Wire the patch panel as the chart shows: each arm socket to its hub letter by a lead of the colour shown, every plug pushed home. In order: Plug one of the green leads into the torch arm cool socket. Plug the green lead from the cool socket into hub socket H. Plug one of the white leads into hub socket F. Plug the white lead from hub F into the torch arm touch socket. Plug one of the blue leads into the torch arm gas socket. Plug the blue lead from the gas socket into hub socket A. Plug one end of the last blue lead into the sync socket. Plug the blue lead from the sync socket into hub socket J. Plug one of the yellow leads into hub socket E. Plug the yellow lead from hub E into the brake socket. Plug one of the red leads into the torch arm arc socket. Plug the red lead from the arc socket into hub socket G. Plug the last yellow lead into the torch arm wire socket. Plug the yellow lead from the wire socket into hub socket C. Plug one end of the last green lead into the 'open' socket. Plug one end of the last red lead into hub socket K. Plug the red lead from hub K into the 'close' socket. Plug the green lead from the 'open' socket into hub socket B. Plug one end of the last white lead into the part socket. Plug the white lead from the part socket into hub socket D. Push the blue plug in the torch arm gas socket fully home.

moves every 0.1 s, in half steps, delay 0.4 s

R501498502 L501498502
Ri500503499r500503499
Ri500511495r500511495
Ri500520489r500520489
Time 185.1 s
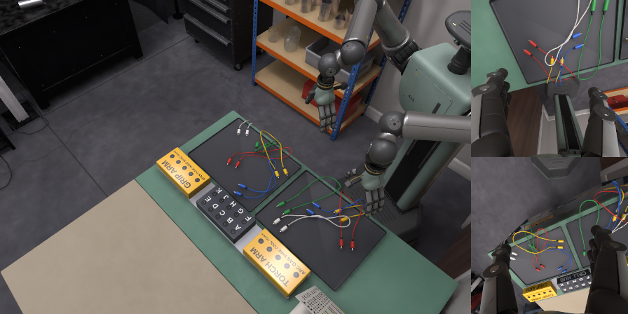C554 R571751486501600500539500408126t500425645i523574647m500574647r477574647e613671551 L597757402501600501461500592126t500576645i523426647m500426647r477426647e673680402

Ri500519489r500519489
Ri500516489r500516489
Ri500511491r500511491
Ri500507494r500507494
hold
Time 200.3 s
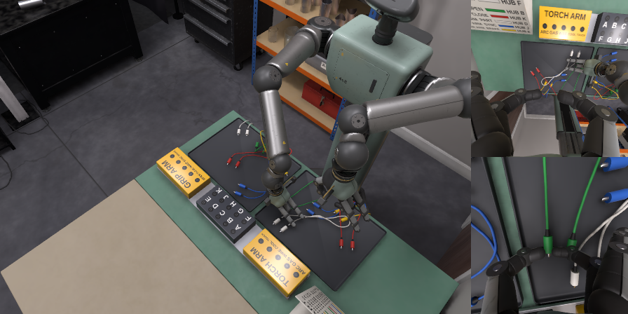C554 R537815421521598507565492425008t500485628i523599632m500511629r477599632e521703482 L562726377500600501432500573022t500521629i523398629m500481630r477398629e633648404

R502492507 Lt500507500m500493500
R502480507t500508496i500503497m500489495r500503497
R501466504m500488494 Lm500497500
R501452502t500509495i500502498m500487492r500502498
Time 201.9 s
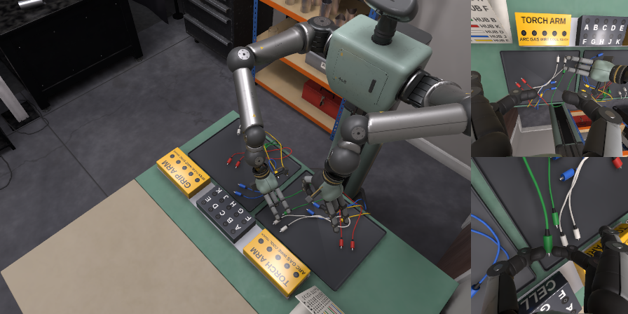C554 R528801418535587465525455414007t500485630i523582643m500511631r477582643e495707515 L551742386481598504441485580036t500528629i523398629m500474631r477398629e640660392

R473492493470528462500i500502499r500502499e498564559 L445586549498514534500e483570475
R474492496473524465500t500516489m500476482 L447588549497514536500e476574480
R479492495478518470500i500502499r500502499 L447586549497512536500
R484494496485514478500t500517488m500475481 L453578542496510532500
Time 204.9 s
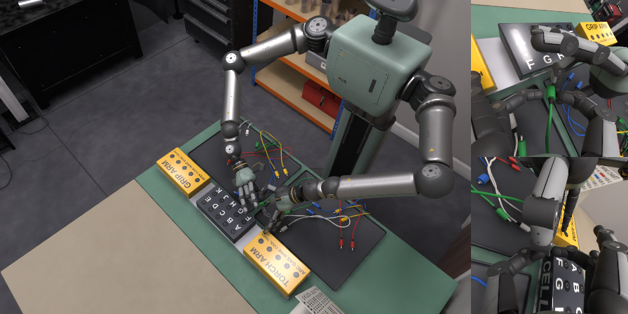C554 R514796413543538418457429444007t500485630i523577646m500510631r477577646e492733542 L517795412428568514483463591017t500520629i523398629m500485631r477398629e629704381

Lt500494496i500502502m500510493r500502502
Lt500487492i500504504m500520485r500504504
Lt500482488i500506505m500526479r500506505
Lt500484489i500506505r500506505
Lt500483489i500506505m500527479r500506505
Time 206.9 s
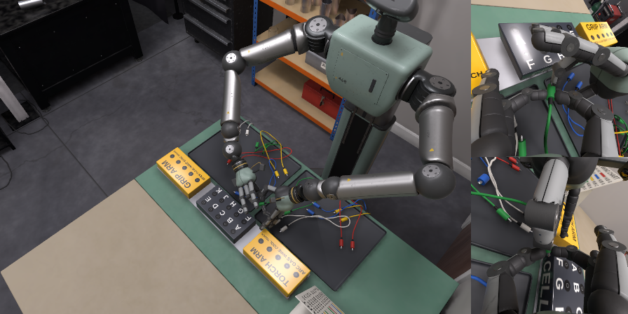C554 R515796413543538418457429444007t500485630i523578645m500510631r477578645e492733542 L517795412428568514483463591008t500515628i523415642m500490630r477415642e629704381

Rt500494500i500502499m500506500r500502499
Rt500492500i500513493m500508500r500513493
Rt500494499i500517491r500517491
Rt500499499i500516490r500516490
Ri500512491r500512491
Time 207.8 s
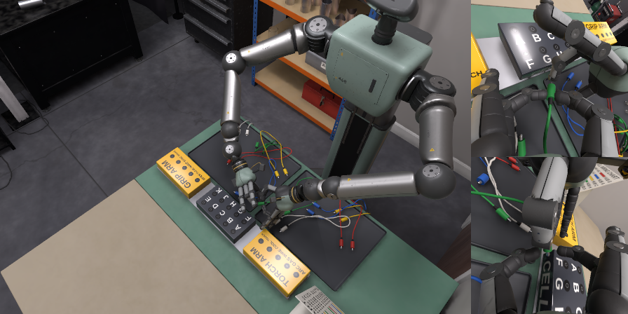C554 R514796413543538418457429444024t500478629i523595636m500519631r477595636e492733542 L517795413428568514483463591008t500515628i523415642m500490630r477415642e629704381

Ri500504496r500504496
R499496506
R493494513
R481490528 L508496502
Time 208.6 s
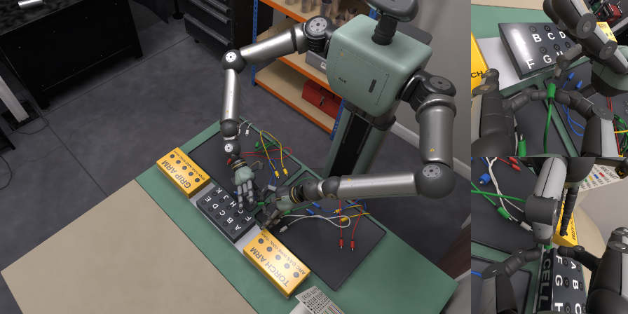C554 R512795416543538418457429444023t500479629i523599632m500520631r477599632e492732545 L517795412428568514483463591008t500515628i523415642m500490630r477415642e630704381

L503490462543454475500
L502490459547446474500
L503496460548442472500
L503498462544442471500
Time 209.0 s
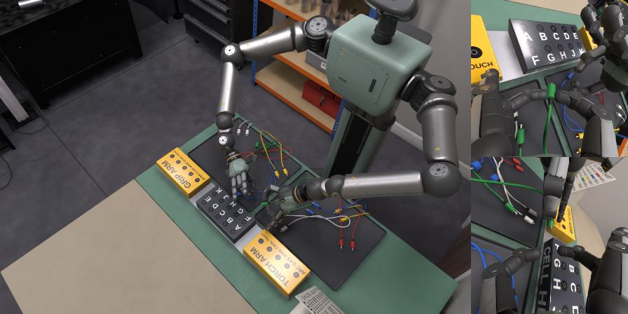C554 R508793422543538418457429444023t500479629i523599632m500520631r477599632e491730549 L520792409431572513466452581008t500515628i523415642m500490630r477415642e633702380

L503498462541442473500
L503500460540438472500
L504500458538436472500m500528476
L502498459535436473500
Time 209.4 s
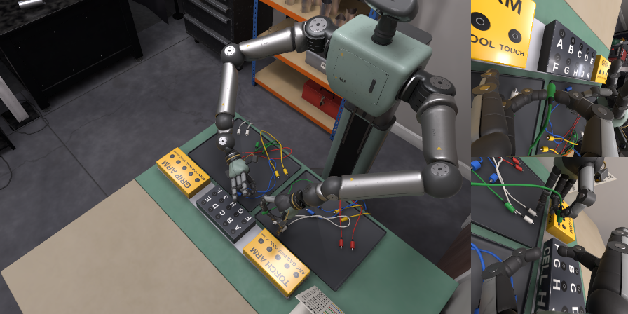C554 R508793421543538418457429444023t500479629i523599632m500520631r477599632e491730549 L520791400442580513428442538008t500515628i523415642m500490631r477415642e631702380

L501498461533436475500e464502512
L503500462529434474500
L503498460527432474500
L502498459527430474500
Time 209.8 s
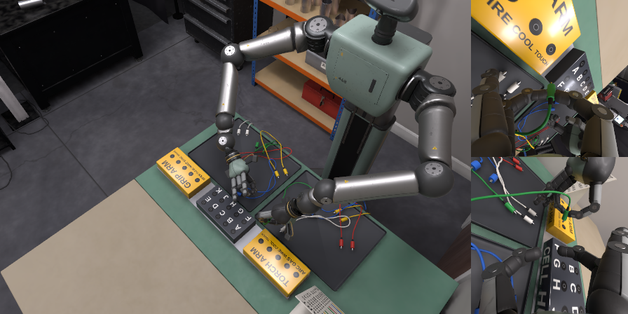C554 R508794421543538418457429444023t500479629i523599632m500520631r477599632e491730549 L521792390453587512412455483008t500515628i523415642m500490630r477415642e626703382

L503500460523430473500
L503498464518434476500
L502498467515442479500
L502498476512454484500
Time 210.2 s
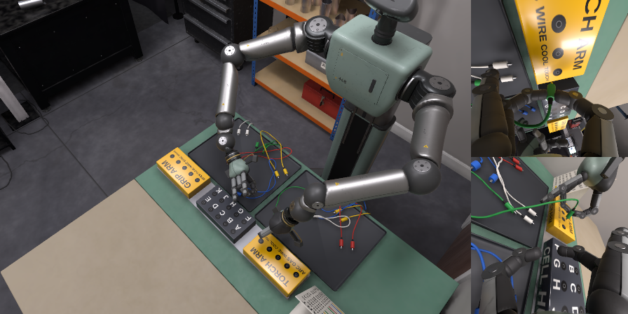C554 R508793421543538418457429444023t500479629i523599632m500520631r477599632e491730550 L521792381465593511428482433008t500515628i523415642m500490630r477415642e618704385

L504498484507468489500
L504498491502482492500t500481488m500529478
hold
L504498499500498500500
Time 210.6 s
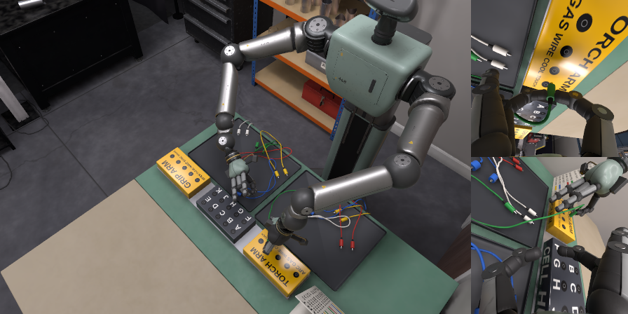C554 R508794421543538418457429444023t500479629i523599632m500520631r477599632e491730550 L521792374476597511463501407008t500515628i523415642m500490630r477415642e607706391

hold
Lt500481487m500530476
hold
hold
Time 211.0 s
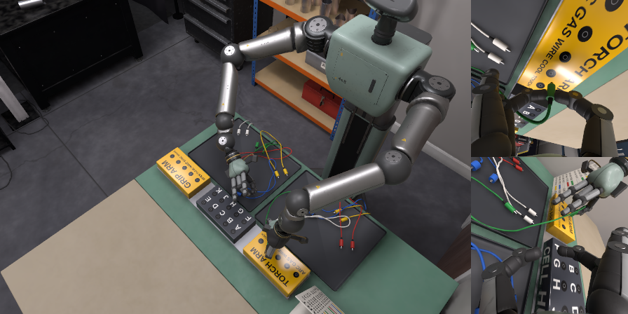C554 R508793421543538418457429444023t500479629i523599632m500520631r477599632e491730550 L521792372479597510471504404008t500515629i523415642m500490631r477415642e605706393

L503500503
hold
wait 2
L509510504501500502500
L513524505503500503500
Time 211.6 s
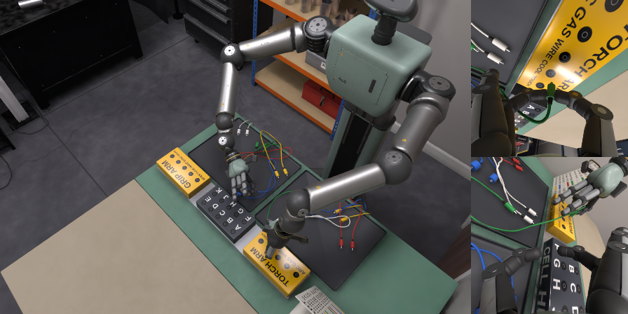C554 R508794421543538418457429444023t500479629i523599632m500520631r477599632e491730550 L521792372479597510471504404008t500515629i523415642m500490631r477415642e605706393

L512524503
L506516501
L501512502
L500508502
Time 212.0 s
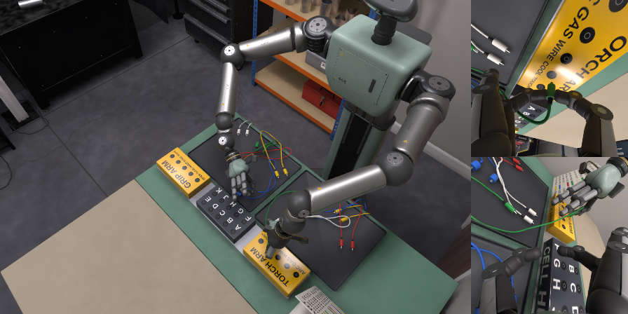C554 R508793421543538418457429444023t500479629i523599632m500520631r477599632e491730550 L522795373478597511471504404008t500515629i523415642m500490631r477415642e607708392

L503508503
L503510503
hold
hold
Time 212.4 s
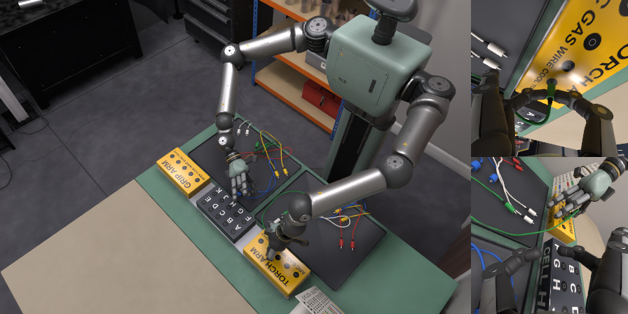C554 R508793421543538418457429444023t500479629i523599632m500520631r477599632e491730550 L522798373477597511471505404008t500515629i523415642m500490631r477415642e606709392

hold
L506512501
L506518501
L506524501
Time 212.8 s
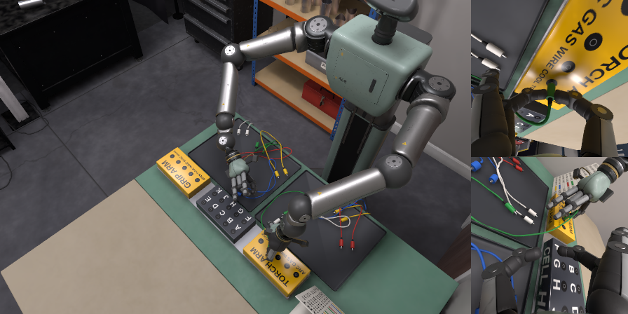C554 R508793421543538418457429444023t500479629i523599632m500520631r477599632e491730549 L522798373477597511471504404008t500515629i523415642m500490631r477415642e606710392

L506526501
L506526501
hold
L506510501
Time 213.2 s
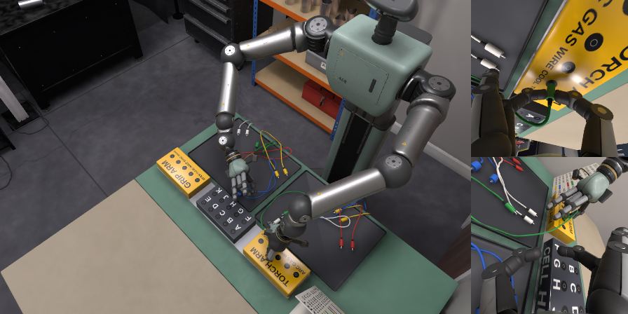C554 R508793422543538418457429444023t500479629i523599632m500520631r477599632e491730549 L522800373477597511471504404008t500515628i523415642m500490631r477415642e606710392

L506502501
L506500501
hold
hold
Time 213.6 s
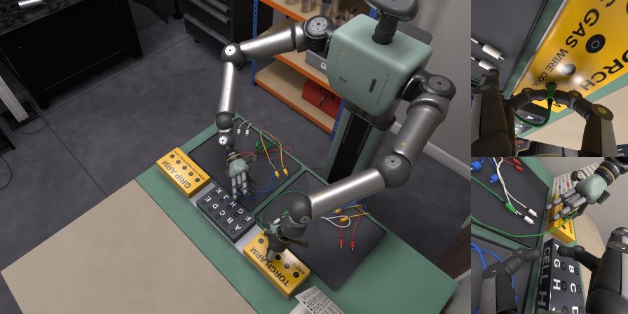C554 R508793422543538418457429444023t500479629i523599632m500520631r477599632e491730549 L522800373477597511471504404008t500515628i523415642m500490631r477415642e606711393

hold
Lt500485491m500524483
Lt500495497m500509495
Lt500501500m500501500
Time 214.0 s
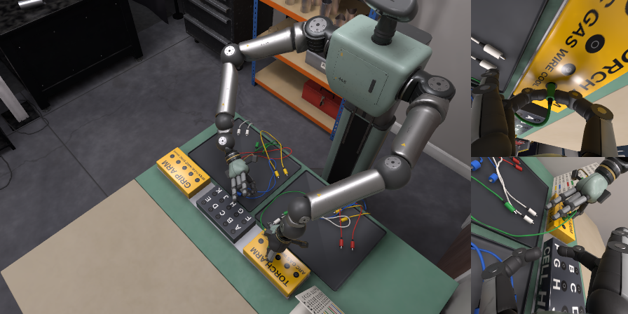C554 R508793421543538418457429444023t500479629i523599632m500520631r477599632e491730550 L522800373477597512471505404008t500515629i523415642m500490631r477415642e606711392

Lm500499500
Lt500501500
Lt500501500m500499500
Lt500503500m500498500
Lt500507500i500494496m500492499r500494496
Lt500507500i500490494m500491499r500490494
Lt500504500i500487491m500494499r500487491
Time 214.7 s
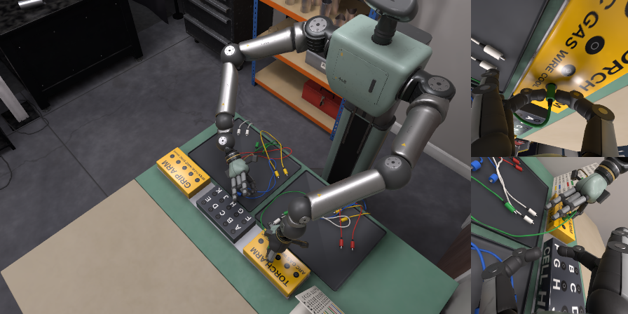C554 R508794421543538418457429444023t500479629i523599632m500520631r477599632e491730550 L523800373477597512471505404011t500517629i523415642m500488632r477415642e606711392

Lt500500501i500489491m500498500r500489491
Lt500498500i500493494r500493494
Li500494494r500494494
Li500494494r500494494
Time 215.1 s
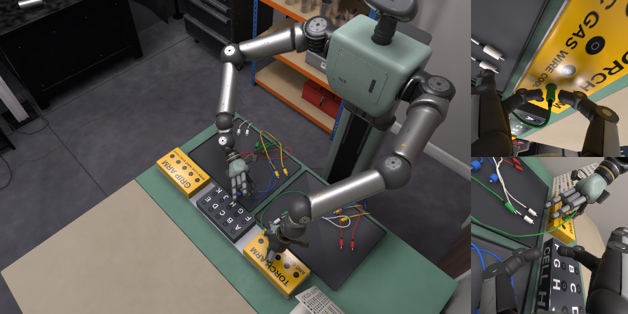C554 R508793421543538418457429444023t500479629i523599632m500520631r477599632e491730550 L523800373477597512471505404025t500523629i523406636m500480631r477406636e606711392

Li500496496r500497498
hold
Lr500496496
L506492501r500497497
L510484500i500493494
L519466498
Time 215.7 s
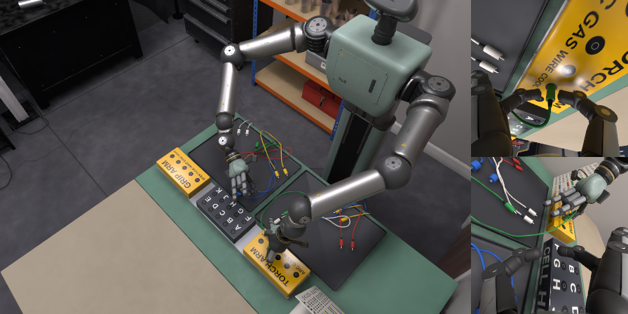C554 R508793421543538418457429444023t500479629i523599632m500520631r477599632e491730550 L523800373477597511471505404024t500521629i523402633m500480631r477401632e606711392

L526446496i500496496
L530420493i500499499
L532414497500504500500
L525448516494522499500i500497497e514462495
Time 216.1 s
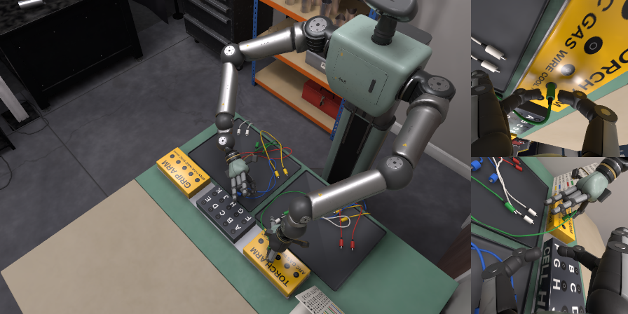C554 R508794421543538418457429444023t500479629i523599632m500520631r477599632e491730550 L524798372477597511471505404024t500521629i523400631m500480631r477398629e609709390

L517492539488544497500i500498498e500478502
L516516555482564496500i500498498e490488506
L518522564481576495500i500497498e488488507
L521528569481580493500e483490510
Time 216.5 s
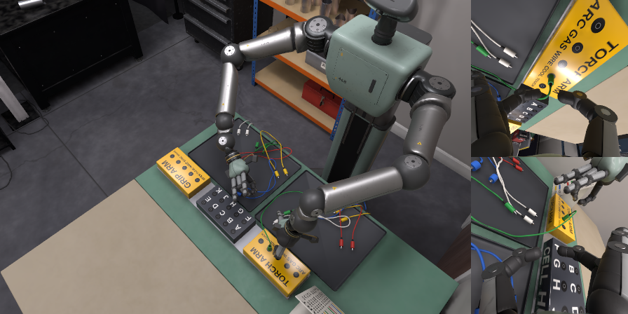C554 R508793421543538418457429444023t500479629i523599632m500520631r477599632e491730550 L529782371477597511468503405024t500521629i523399631m500480631r477397629e616700386

L523532567483580492500i500499499e476490515
L521534567485582492500
L521538567486582490500
L521540567488582489500
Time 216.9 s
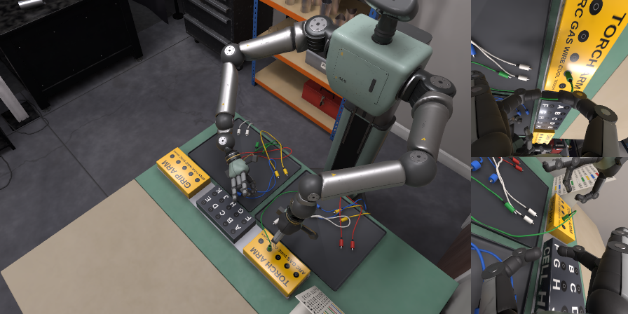C554 R508794421543538418457429444023t500479629i523599632m500520631r477599632e491730549 L533786383485599507426494433024t500521629i523398630m500480631r477397629e615697387

L520536564490580489500
L517532558494572490500
L517528549496560491500
L514520536498544491500
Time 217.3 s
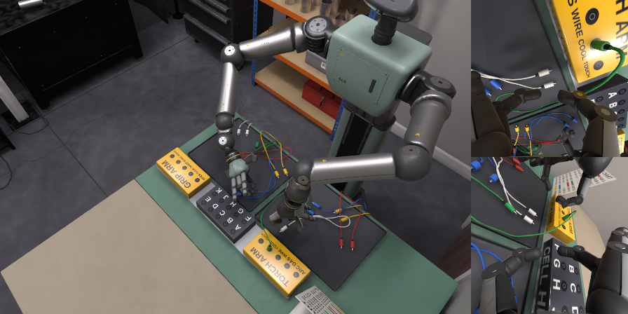C554 R508793421543538418457429444023t500479629i523599632m500520631r477599632e491730550 L538795398495600502401496490024t500521629i523398629m500480631r477397629e609695391

L509512523499528494500
L505504512499514498500
hold
hold
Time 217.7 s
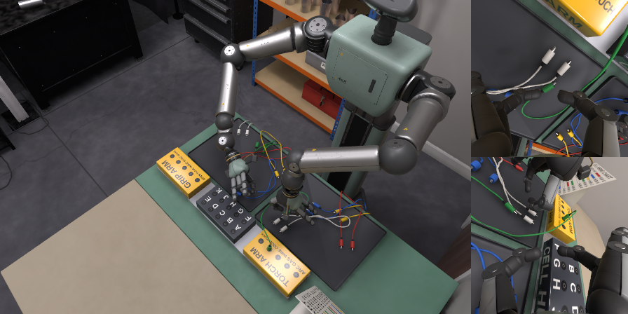C554 R508793421543538418457429444023t500479629i523599632m500520631r477599632e491730549 L541802409503600498409503540024t500521629i523398629m500480631r477397629e602695396

hold
hold
hold
hold
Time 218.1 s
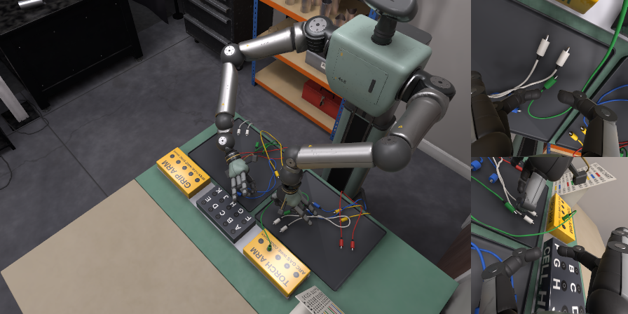C554 R508794421543538418457429444023t500479629i523599632m500520631r477599632e491730549 L542803412505600497413506549024t500521629i523398629m500480631r477397629e601695397

L502500499
hold
L502498500
hold
L502498500500496500500
L502498500500478502500
L504496501501454504500
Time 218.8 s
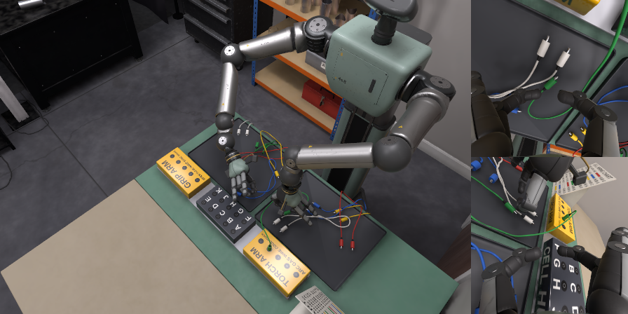C554 R508794421543538418457429444023t500479629i523599632m500520631r477599632e491730550 L542803411505600497413506549024t500521629i523398629m500480631r477397629e601695397

L504494501501434504500
L504494501500420502500
L503494503500416502500
L501494504501416504500e505516495
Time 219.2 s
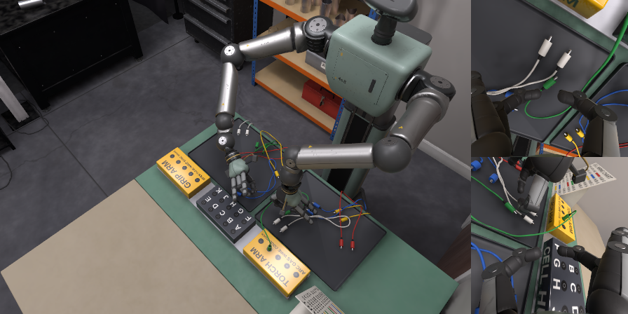C554 R508794421543538418457429444023t500479629i523599632m500520631r477599632e491730550 L542803411504600498406504533024t500521629i523398629m500480631r477397629e602696396

L501496502501416504500e508508494
L501494502501416502500e502500499
L501494502502416500500
L500494502502416500500e503508497
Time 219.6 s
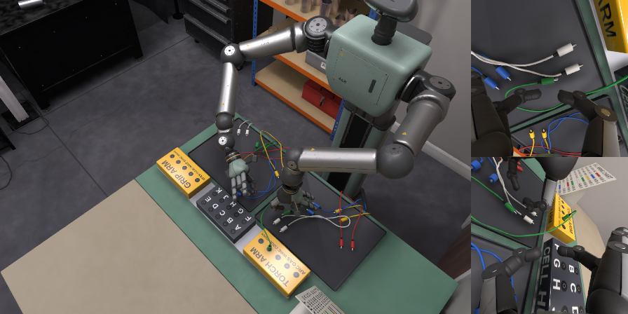C554 R508794421543538418457429444023t500479629i523599632m500520631r477599632e491730550 L542802412503600499402503479024t500521629i523398629m500480631r477397629e604699394

L502498500502416500500e500500500
L502498500502414500500
L501500502504416501500
L502504500504416501500e505514497
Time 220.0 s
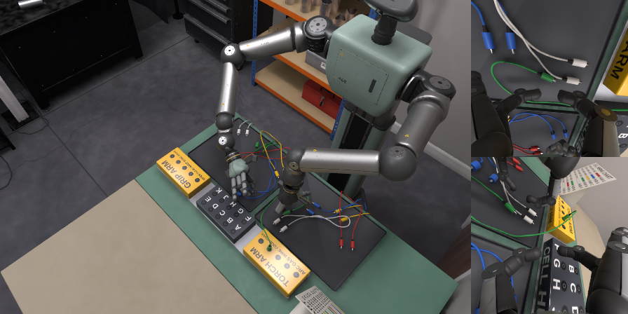C554 R508794421543538418457429444023t500479629i523599632m500520631r477599632e491730549 L541801412501600502441502419024t500521629i523398629m500480631r477397629e606701392

L502504500504424501500e502498499
L501504502502438499500
L502506500502456499500
L504508501502470500500
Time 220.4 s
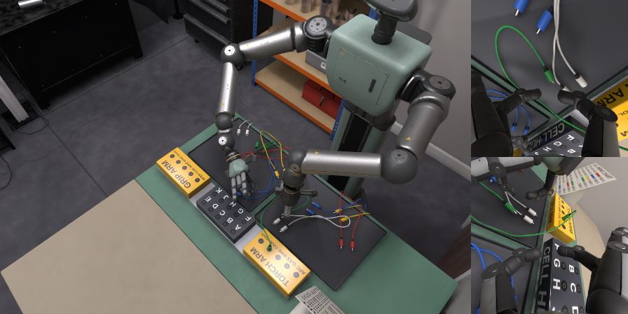C554 R508794421543538418457429444023t500479629i523599632m500520631r477599632e491730549 L541801412499600504502504400024t500521629i523398629m500480631r477397629e608703391

hold
L504500501500496500500
L502498500
hold
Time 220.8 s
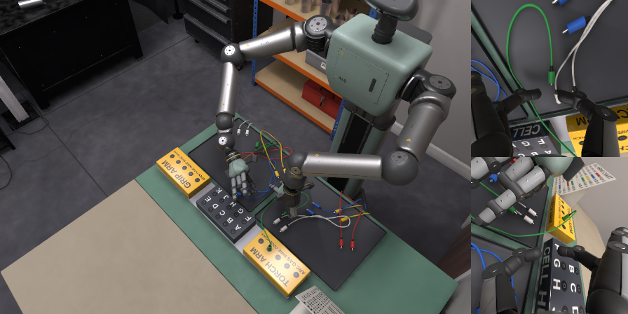C554 R508794421543538418457429444023t500479629i523599632m500520631r477599632e491730549 L541803412498600505536505407024t500521629i523398629m500480631r477397629e608704391

L502502500
L500526500
L500550500
L500548500
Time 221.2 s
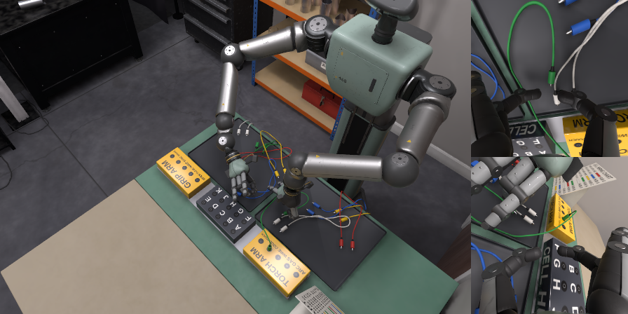C554 R508793421543538418457429444023t500479629i523599632m500520631r477599632e491730549 L541803413498600505540505408024t500521629i523398629m500480631r477397629e608705391

L502536500
L502528500
L504524501
L502512500
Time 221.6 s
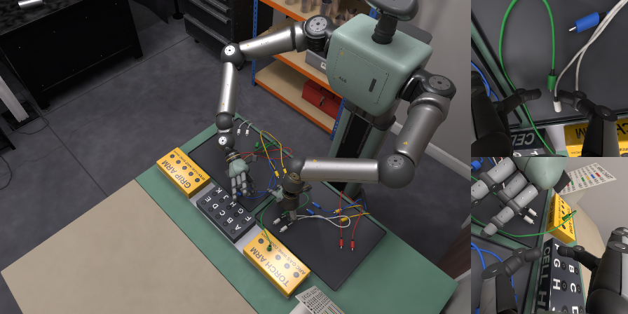C554 R508794421543538418457429444023t500479629i523599632m500520631r477599632e491730549 L540811412499600505540505408024t500521629i523398629m500480631r477397629e607710392

L504508501
Lt500500502m500501500
hold
Lr500501501
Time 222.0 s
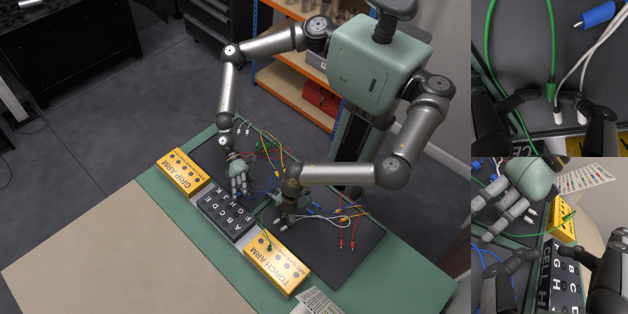C554 R508793422543538418457429444023t500479629i523599632m500520631r477599632e491730549 L540815412498600504540505408023t500521628i523398629m500480631r477397629e606712392

Lt500501503
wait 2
Lt500502504
Lt500500502m500502500
Lt500497501m500505500
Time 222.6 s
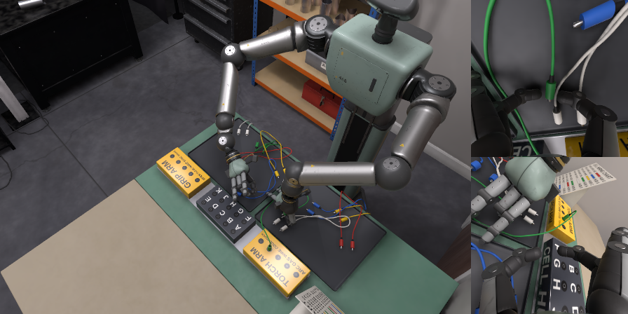C554 R508793421543538418457429444023t500479629i523599632m500520631r477599632e491730549 L540815412498600504540505408021t500520627i523398629m500481630r477397628e606712392

hold
Lt500497501m500505500r500501501
Lm500505500
Lt500498501m500499500
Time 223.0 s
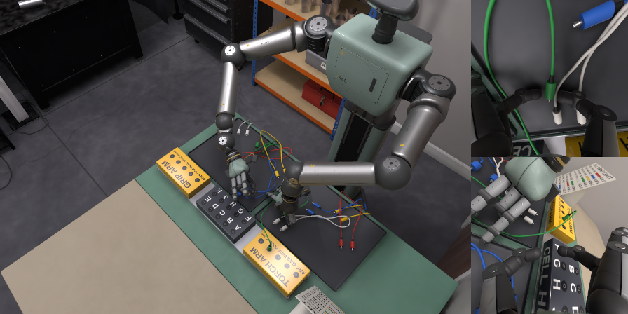C554 R508793421543538418457429444023t500479629i523599632m500520631r477599632e491730549 L540815412498600504540505408020t500520628i523398629m500482630r477397628e606712392

Lt500497501
hold
Lt500497501
Lt500497502
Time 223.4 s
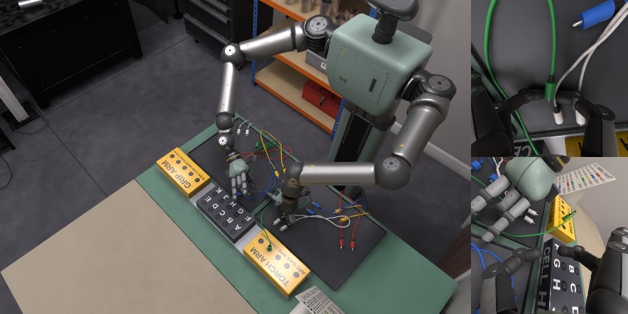C554 R508793421543538418457429444023t500479629i523599632m500520631r477599632e491730549 L540815412498600504540505408013t500518628i523398629m500487630r477397628e606712392

hold
Lt500497502
hold
Lt500497501
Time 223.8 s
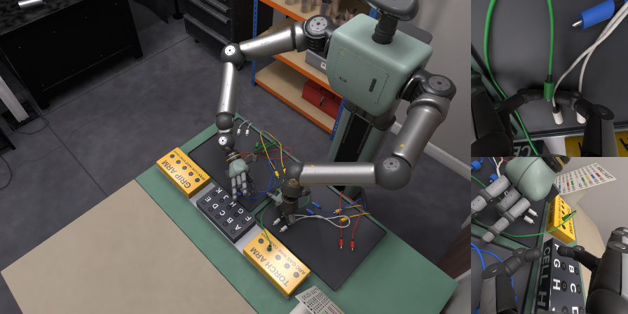C554 R508793421543538418457429444023t500479629i523599632m500520631r477599632e491730549 L540815412498600504540505408014t500515627i523398629m500484630r477396628e606712392

Lm500500501
hold
Lt500502501m500501500
Lt500495497i500503502m500513493r500504504
